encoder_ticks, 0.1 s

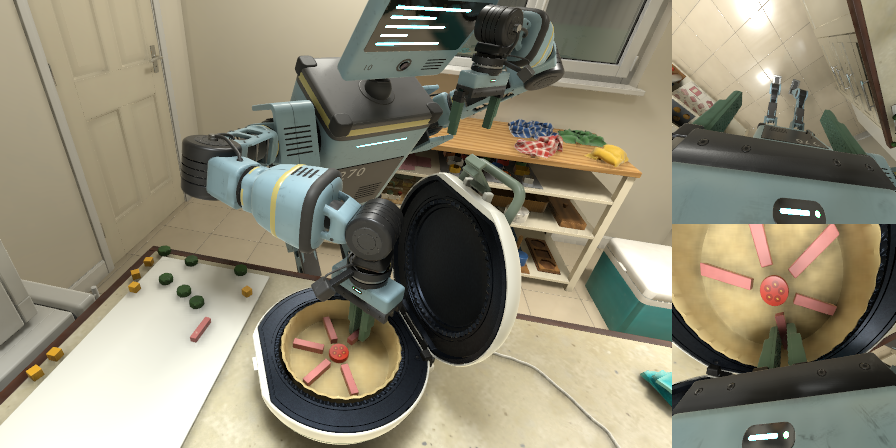R joints -44 130 73 86 -79 87 109, 567 -337 73, 1 0 -100, -96 -27 -1, 11. L joints 157 29 -82 105 132 -105 84, 352 100 311, 0 0 -100, 0 -100 0, 110. Torso joints 394. Base. Camera 896 -635 571, -69 48 -55, 53 84 7
1542,3532,2877,3028,1151,3039,3288,11,3834,2380,1118,3245,3544,855,3006,110,394,0,0,2048

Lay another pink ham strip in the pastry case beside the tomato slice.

1537,3531,2872,3031,1148,3028,3289,8,3834,2380,1118,3245,3544,855,3006,110,394,0,0,2048
